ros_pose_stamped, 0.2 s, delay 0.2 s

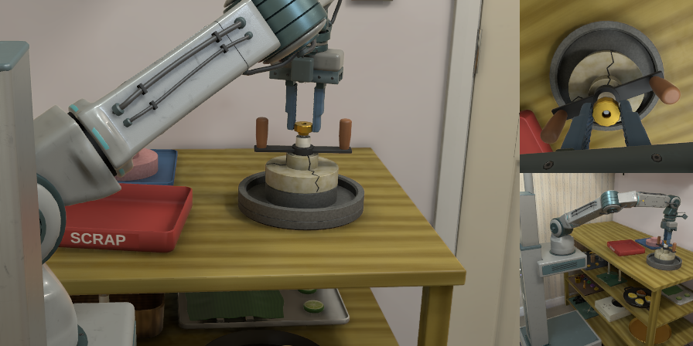R 557 -391 147, 0 0 -100, -35 -94 0, 30. Base. Camera -789 -176 519, 94 -10 -32, -10 -99 2
pose: {position: {x: 0.5572, y: -0.3912, z: 0.1469}, orientation: {x: -0.984, y: 0.177, z: -0.001, w: 0.002}}
gripper: {position: 0.0305}
base: {forward: 0.0000, left: 0.0000, turn_left: 0.000}

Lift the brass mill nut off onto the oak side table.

pose: {position: {x: 0.5572, y: -0.3913, z: 0.1497}, orientation: {x: -0.983, y: 0.183, z: -0.002, w: -0.002}}
gripper: {position: 0.0425}
